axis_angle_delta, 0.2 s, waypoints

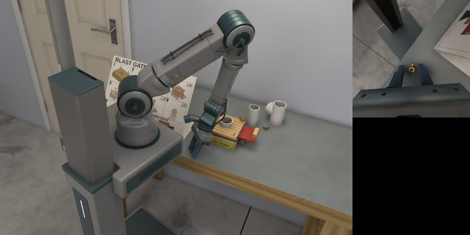R 281 -90 15, -29 19 -94, 56 83 0, 34. Base. Camera -551 -699 944, 61 52 -59, 66 -75 2

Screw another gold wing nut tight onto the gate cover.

position: -0.1 0.0 -0.1; rotation: -0.85 0.53 -0.04 0.4; gripper: 0.0
